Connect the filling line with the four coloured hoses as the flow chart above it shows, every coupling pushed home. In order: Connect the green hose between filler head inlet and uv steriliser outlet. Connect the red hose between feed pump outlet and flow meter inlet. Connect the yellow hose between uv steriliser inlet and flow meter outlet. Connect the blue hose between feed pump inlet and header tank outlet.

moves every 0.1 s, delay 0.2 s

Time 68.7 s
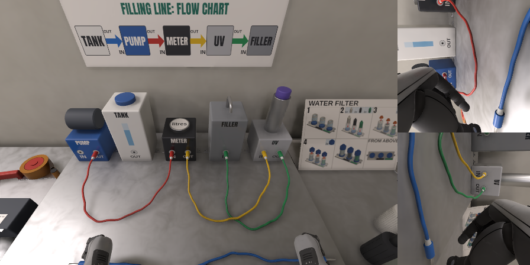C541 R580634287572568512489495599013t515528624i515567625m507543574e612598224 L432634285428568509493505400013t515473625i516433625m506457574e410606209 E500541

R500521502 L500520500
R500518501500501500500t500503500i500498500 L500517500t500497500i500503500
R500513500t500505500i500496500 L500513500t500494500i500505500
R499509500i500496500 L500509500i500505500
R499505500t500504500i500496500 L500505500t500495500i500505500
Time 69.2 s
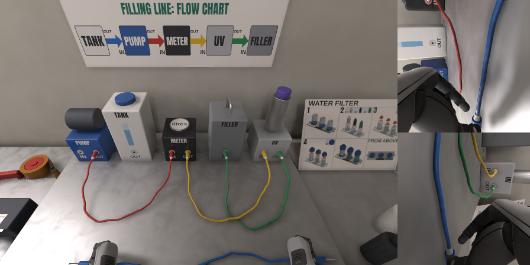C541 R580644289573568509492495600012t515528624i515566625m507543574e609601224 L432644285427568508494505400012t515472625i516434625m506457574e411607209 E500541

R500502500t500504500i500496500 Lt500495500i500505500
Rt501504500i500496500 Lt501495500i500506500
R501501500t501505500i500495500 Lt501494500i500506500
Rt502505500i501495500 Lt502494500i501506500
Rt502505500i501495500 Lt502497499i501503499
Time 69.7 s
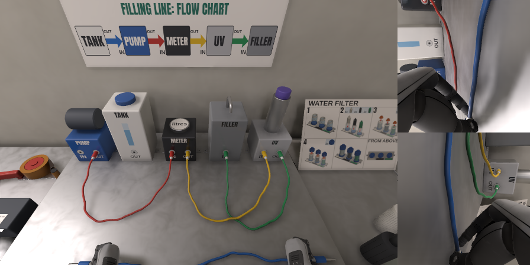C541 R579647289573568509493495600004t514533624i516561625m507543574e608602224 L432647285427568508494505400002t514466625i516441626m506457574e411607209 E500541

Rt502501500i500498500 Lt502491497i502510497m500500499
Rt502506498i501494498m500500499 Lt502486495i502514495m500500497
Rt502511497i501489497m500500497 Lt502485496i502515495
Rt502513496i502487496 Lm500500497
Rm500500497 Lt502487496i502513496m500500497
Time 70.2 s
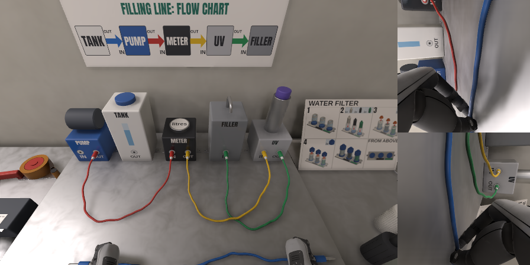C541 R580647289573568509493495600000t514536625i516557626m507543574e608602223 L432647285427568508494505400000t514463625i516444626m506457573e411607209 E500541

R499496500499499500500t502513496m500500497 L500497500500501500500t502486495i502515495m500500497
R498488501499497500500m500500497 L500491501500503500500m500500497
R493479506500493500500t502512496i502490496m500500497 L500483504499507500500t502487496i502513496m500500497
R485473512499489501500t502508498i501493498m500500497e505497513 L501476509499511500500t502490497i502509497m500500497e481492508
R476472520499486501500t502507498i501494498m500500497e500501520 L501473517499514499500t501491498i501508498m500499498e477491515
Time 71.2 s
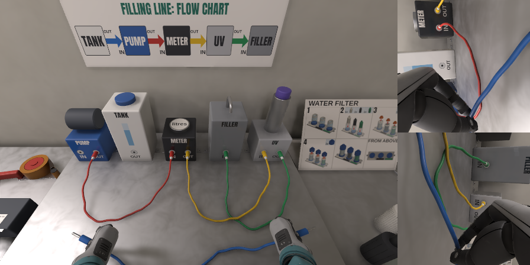C541 R565632300567569526465498594000t514537625i516557626m507544566e607603234 L433633296433570526466502406000t514464626i516445626m506456565e400602217 E500541

R462488532498482501500t502508498i501492498 L503487536498518499500t502485495i502514495m500500498
R464488531498483501500t502510497i502491497m500500499e488498534 L503487534498517499500t502485495i502515495
R469488527499485501500t502511497i502490497m500500498e490496530 L502488529499514499500t502484495m500499498
R476489521499488501500t502512496i502489496e491497523 L502489523499511499500i503516495
R484492513499493501500t502511497i501490497m500500498e494499514 L502492515499508499500t502486496i502514496
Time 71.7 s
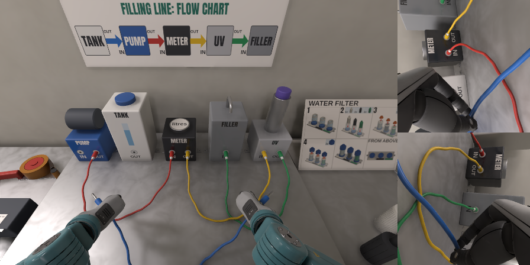C541 R544626318555571544437500578000t514537625i516556626m507544566e598606250 L436626315445571544438500422000t514463625i516444627m506456564e390595232 E500541

R493497505500497501500t501508498i500493498 Lt502489497i502510497
Rm500500501 L500499501t501489497i501508497m500501502
R501500499
Rm500500502 Lm500501503
hold
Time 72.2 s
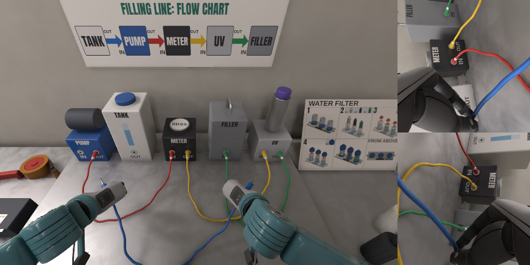C541 R537623325549572550429500570000t514537625i516556626m507544564e595605257 L437622322451572549429500430000t514464626i517446626m506455563e386591238 E500541

hold
B499507500
B498519500
B497532500
B497544500
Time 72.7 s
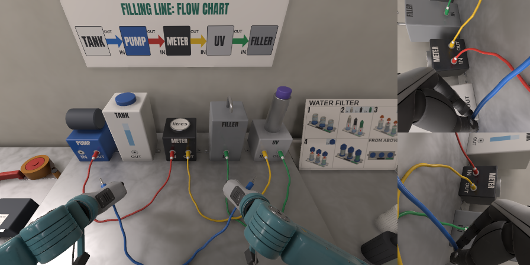C541 R536623325548572550429500570000t514537625i516556626m507544566e595605257 L436622322451572549429500430000t514465626i516446626m506456566e386591237 E500541

R498500500 B496553500
B495558500
B495560499
B495559499
B495556500
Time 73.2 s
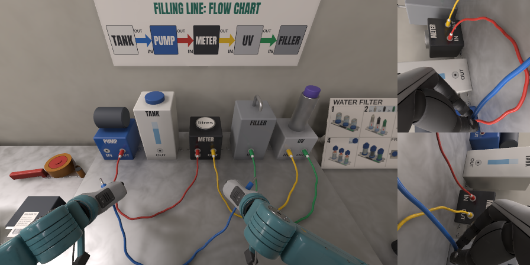C541 R537623325548572550429500570000t514537625i516556626m507544566e598605257 L437622322451572549429500430000t514465626i516446626m506456566e390591238 E500541

B495549500
B496540500
B498528500
B499515500
hold
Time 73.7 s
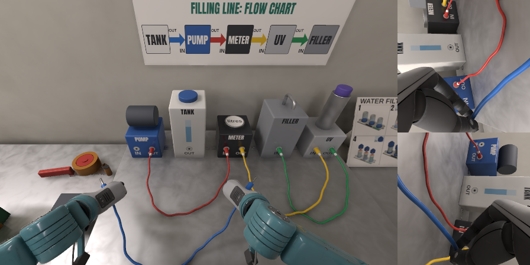C541 R537622325549572550429500570000t514537625i516556626m507544566e597605257 L437622322452573549429500430000t514465626i516446626m506456566e388591238 E500541

hold
hold
hold
hold
hold
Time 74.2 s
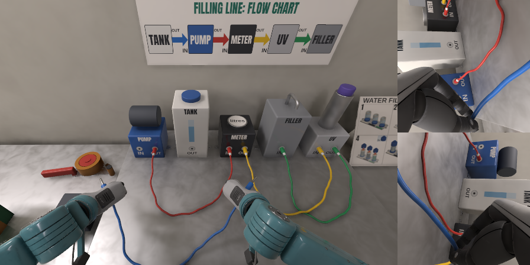C541 R537623325548572550429500570000t514537625i516556626m507544566e595605257 L436622322451572549429500430000t514465626i516446626m506456566e386591237 E500541

hold
R493501506500497500500 L501502506500503500500
R485503512499494500500 L502504513499506500500
R476505518499489501500 L502505521499511500500
R470505523499484501500 L503506526498515499500
R466505525498482501500t502509497i501492497m500500501 L504506529498518499500t501488497i501508498
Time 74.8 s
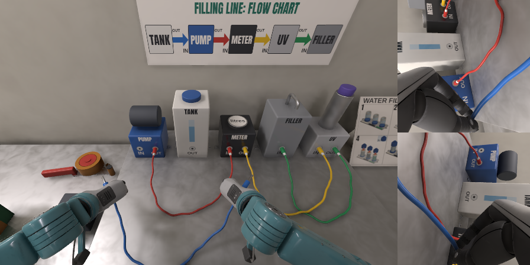C541 R534623327547572551426500567000t514537625i516556626m507544566e593605259 L437623325453573551426500433000t514465626i516446626m506456566e386590239 E500541

R464505526498481501500t502510497i502491497 L505505531498519499500t502487496i502509497
R463505527498480501500t502511497i502490497m500500499 L505506531498520499500t502485496i502511497m500500499
R463505527498480501500t502512496i502489496m500500498 L504507531498520499500t502485496i502513496m500500498
R464506528498480502500t502513496i502488496m500500497 L503508531498519498500t502485495i502515495
R466508529498481502500t502514495i502487495 L503509531498519498500t502484495i502516495m500499498
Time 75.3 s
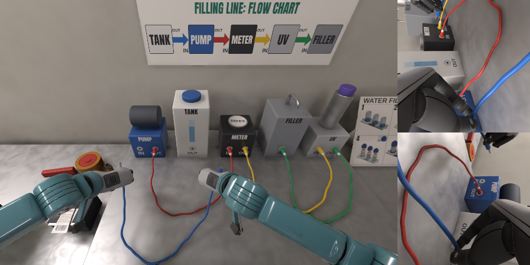C541 R515626340528574561408501540000t514537625i516556626m507545566e587601271 L440626341472575560409498459000t514463626i517445627m506456566e383583251 E500541

R471509530498482501500 L502510529498517499500
R476511528498484501500 L501510525499515499500
R485511524499490501500t502514496m500501499 L501509519499510499500t502484495i502513496m500500499
R493509518500496501500 L502507513t501487496i501509497
R498505510t501512496i501489496 L502504506500502500500t501489497i501508498m500501501
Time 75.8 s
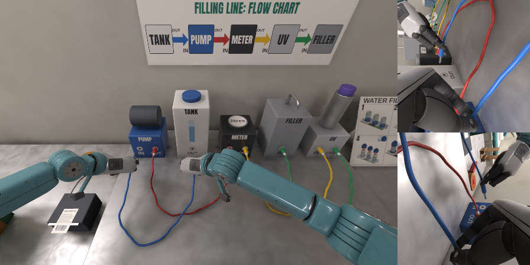C541 R498631355506577563400501509000t514537625i517556626m507545564e578592285 L442632356493577563401499490000t514464626i516446626m506455563e386576266 E500541

R500502503t501509497i500492497 L500501502m500501503
Rt501508498i500493498m500499502 L500500500500500500500
Rm500499503 Lm500500502
hold
R501501502498498500500 L501500501499500500500
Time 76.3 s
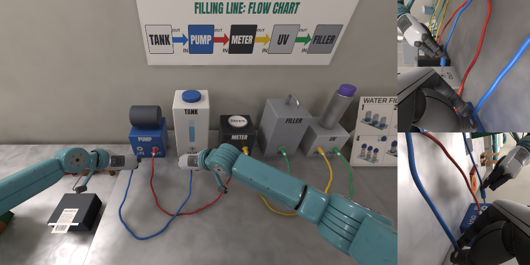C541 R496633361503577564400500505000t514537625i516556626m507545563e575590288 L442633360496577563400500494000t514464626i516446626m506456565e389578269 E500541

R502501505496496500500 L501499504497499500500
R502500507496496500500 L501499506496499500500
R501499508 L500500507
R500499508499500500500m500499501 L500500507
R500500508 L500500508
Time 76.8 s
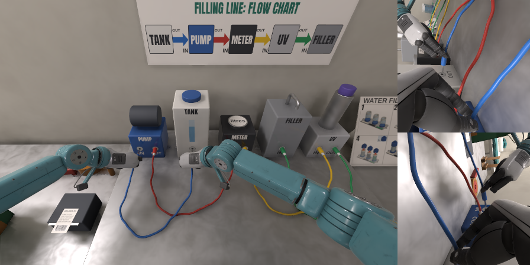C541 R496634362501580560400500501000t514537625i516557626m507545566e575587290 L442633362496579561400500493000t514464626i516446626m506456566e390578271 E500541

R500500507 L500500507
hold
L500500501
hold
hold
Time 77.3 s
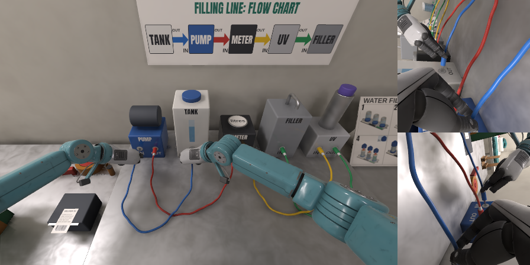C541 R496634366500580560400500501000t514537625i516557626m507544567e573585292 L442633365496580560400500493000t514464626i516446626m506456566e392578273 E500541

R500500505t502510497i502490497 L500500505t502487496i502510497m500500501
R501500510t502513496i502488496m500501499 L500500511t502484495i502513496m500500499
R501499512i502487496m500501498 L499499513m500500498
R502499513t502514495i502486495 L499497514t501481494i502515494
R502500515t502516494i503484494m500501498 L498498515t502479493i503517493m500499498
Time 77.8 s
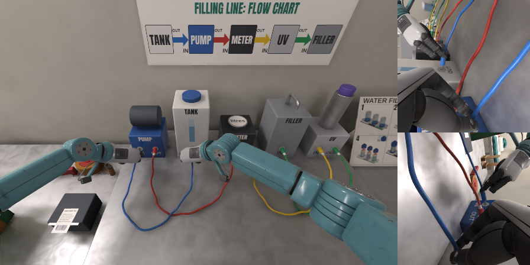C541 R496634368500580559400500501000t515537625i516556626m507544566e572584293 L443634367496580560400500494000t515464626i516446626m506456566e394579275 E500541

R502500513t502519493i503483493 L499498514t502477492i503520492
R504499514t501521492i503481492m500500498 L498497516t502475491i504522491
R504500516t500523492i502479491 L498498517t500473490i503524490m500500499
R504501516t500525490i503477489 L498499516t499472489i501525489
R503501515 L499499516
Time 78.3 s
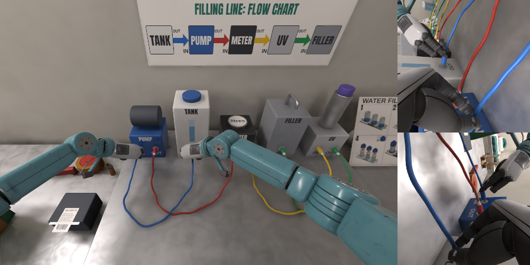C541 R496633372500581559400500500000t518537625i519556626m507545563e569583296 L442633371496581559400500494000t519463626i519445627m506455563e397579279 E500541

R503501515 L498499517
Ri503476490
R504501510
L497500508
hold
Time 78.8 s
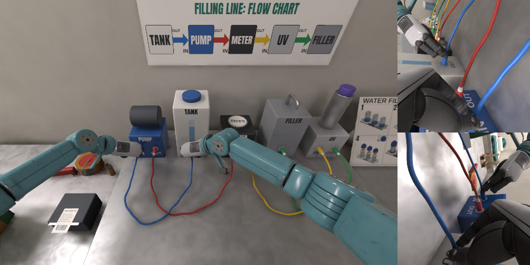C541 R496633373500581559400500500000t518538625i517556626m507545563e567582296 L442633373496580559400500494000t518464626i516447626m506455563e399579280 E500541

hold
R504502509 L498502509
L498502510
R505502510 L497502511
R505501511
L496501511
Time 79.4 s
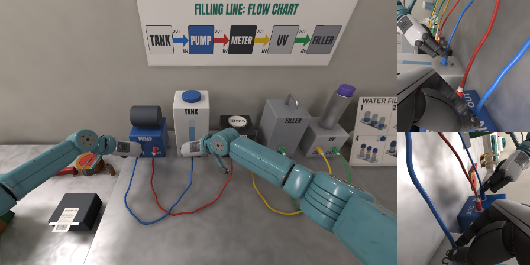C541 R496633374500581559400500500000t518538625i517556626m507545563e567582296 L442633374496580559400500494000t518464626i516447626m506455563e399579281 E500541

hold
hold
R503502504t499521492i503479491m500500501 L498502505t499475490i504521491m500500501
R500502499t498509496i501491496m499499505 L500502499t498488495i502508496m500501505
R500502498t498495499i500505499m499498506 L501503499t497503498i499493499m500502508
R501500499t498490499i499511499m500499507 L501501499t498509498i499488499m500500506
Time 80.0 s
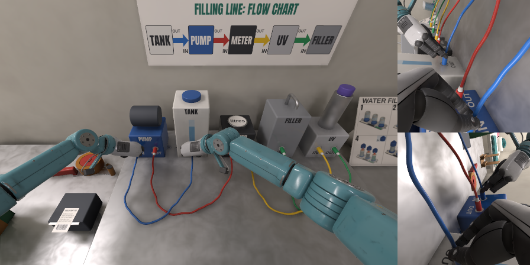C541 R496633374500581559400500500000t518538625i517556626m507545563e567582296 L442633373497580559400500495000t518464626i516447626m506455563e399579281 E500541

R501493496t499489499i499511499 L500493496t498509498i499487499m500500503
R500484491t499492500m500500503e513495502 L500483492t499508499i499490500m500500502e487489495
R500475485t500497500i500503500m500500502e519494501 L500475485t499503500i499496500m500500502
R501469479t500498500i500503500m500500502 L499469479t500503501i500497501m500500502
R502466472t500493500i500507500m500500502 L499465472t500507501i500493501m500500502
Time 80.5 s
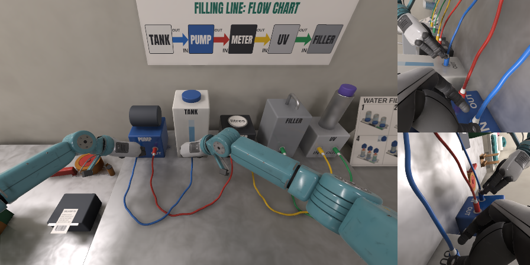C541 R496630370500580560400500501013t515527624i515566625m507543571e571581295 L442630370496580560400500493013t515473624i516434625m506456571e395577277 E500541

R502465467t500487500i500513500m500500502 L499464467t500513500i500488500m500500502
R502467464t500483500i500516500 L499466464t500516500i500484500
R502469465 L498469465m500500501
R502473470 L499474470
R501478477 L499479477
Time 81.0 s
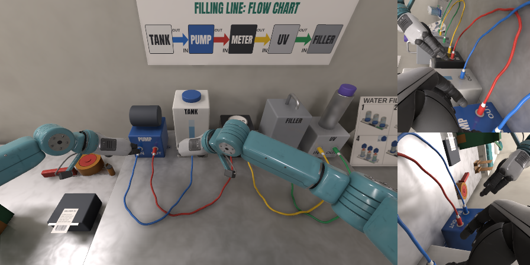C541 R497613355500580560400500501031t515515624i516579625m507543574e582580293 L442612355495579561400499493031t515485624i515421626m506456574e382567267 E500541

R500487488 L500487488
hold
hold
hold
hold
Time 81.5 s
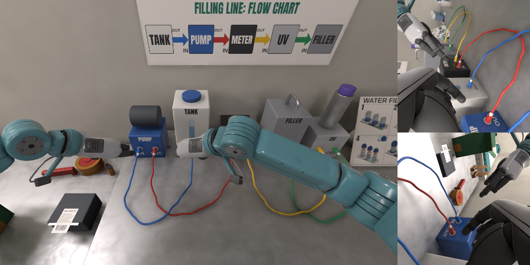C541 R498603346501580560400500501041t515508624i516585625m507543574e586578293 L442603345496580560400499493041t515492624i515414626m506456574e376562261 E500541

hold
hold
hold
hold
hold
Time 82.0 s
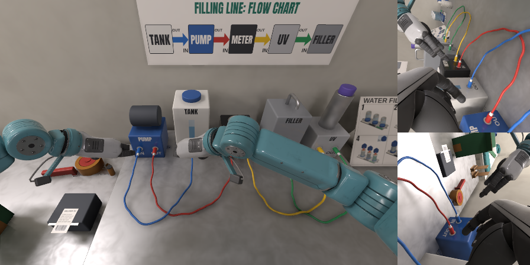C541 R497603346501580560400500501042t515508624i516585625m507543574e586578293 L442603345496580560400500493041t515492624i515414626m506456574e376562261 E500541

hold
hold
hold
hold
hold
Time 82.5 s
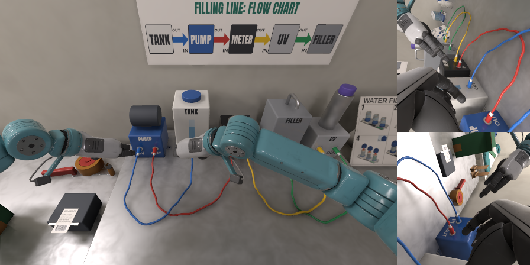C541 R497603346501580560400500501042t515508624i516585625m507543574e586578293 L442603345496580560400500493041t515492624i515414626m506456574e376562261 E500541

done
